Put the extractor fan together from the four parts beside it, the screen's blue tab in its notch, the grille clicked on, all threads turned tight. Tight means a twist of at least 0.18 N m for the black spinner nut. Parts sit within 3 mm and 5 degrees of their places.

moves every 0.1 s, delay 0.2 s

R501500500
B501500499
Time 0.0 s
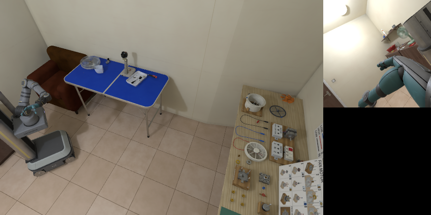C549 R233795490527501404405488473081t513490603i518589604m503590605e181801587

B504498498
B509497495
B515495492
B519493489
B524491487
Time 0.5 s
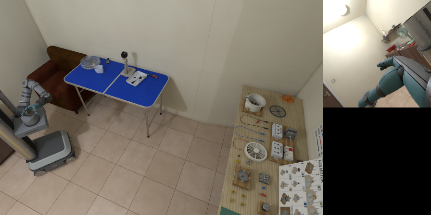C549 R235795490526501404404488474081t513490603i518589604m503590605e184801587

R501500499 B528490485
B532488482
B536486480
B541485477
B545484475
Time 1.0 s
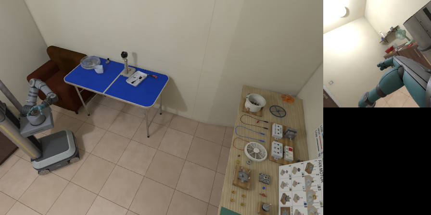C549 R248795488521501402403488479081t513490603i518589604m503590605e200801588

B548482473
B551480472
B554479470
B558478468
B561477466
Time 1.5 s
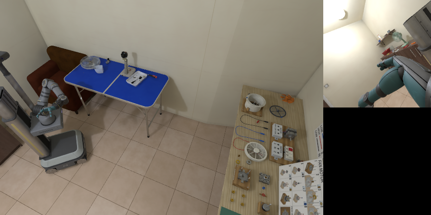C549 R270795484512501401401488488081t513490603i518589604m503590605e230801588

B563476464
B565475463
B567474462
B568473462
B569472461
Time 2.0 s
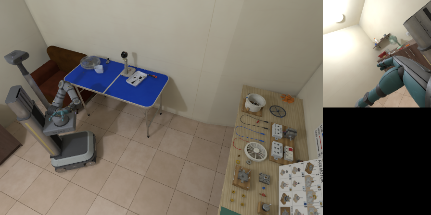C549 R298795474499501400401488501081t513490603i518589604m503590605e271801583

B571472460
B572472460
B572472460
B572472459
B572472459
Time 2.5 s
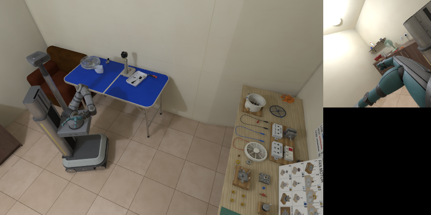C549 R328795459484501401402488516081t513490603i518589604m503590605e317801571

B572472460
B571472461
B570472461
B568473461
B566474462
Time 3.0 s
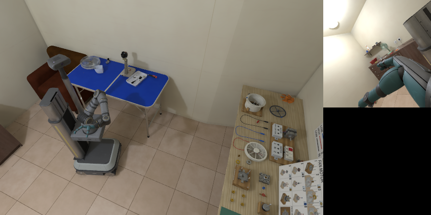C549 R356795440470501405405488530081t513490603i518589604m503590605e361801552

B564475464
B562476465
B560477467
B557478468
B554480470
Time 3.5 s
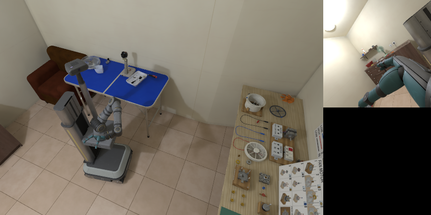C549 R378795419457501410410488542081t513490603i518589604m503590605e399801528

B551481471
B547482474
B543483476
B539485478
B536487480
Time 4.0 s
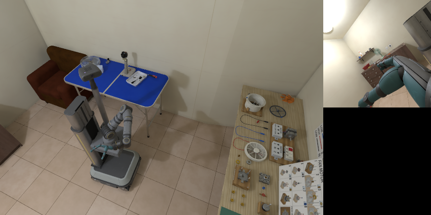C549 R394795400448501415415488552081t513490603i518589604m503590605e427801506

B532489482
B527490485
B522492488
B518494490
B513495492
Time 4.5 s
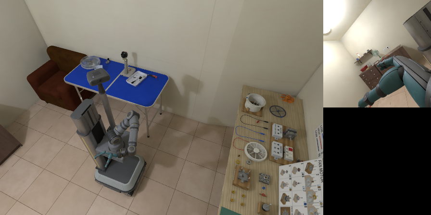C549 R402795388442501418419488557081t513490603i518589604m503590605e444801490

B508497495
B504499498
B505501500
B510504500
B519508500
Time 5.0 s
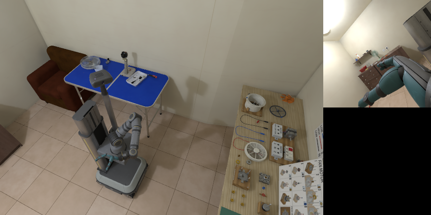C549 R405795384441501419420488559081t513490603i518589604m503590605e449801485

B528511500
B536514500
B543516500
B550519500
B555521500
